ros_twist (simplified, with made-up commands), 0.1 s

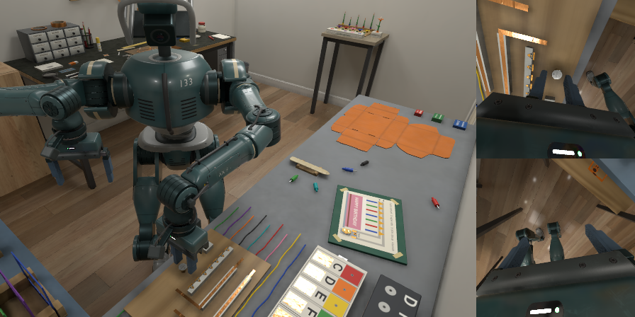R 363 -204 132, 0 0 -100, 0 -100 0, 110. L 573 40 30, 0 0 -100, -70 -71 0, 34. Base. Camera 1031 80 635, -81 13 -57, 14 99 3

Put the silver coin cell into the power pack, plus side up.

right_twist: {linear: {x: 0.000, y: 0.000, z: 0.000}, angular: {x: 0.00, y: 0.00, z: 0.00}}
right_gripper: {position: 0.110}
left_twist: {linear: {x: -0.001, y: 0.001, z: -0.005}, angular: {x: 0.00, y: 0.00, z: 0.00}}
left_gripper: {position: 0.030}
cmd_vel: {linear: {x: 0.000, y: 0.000}, angular: {z: 0.00}}
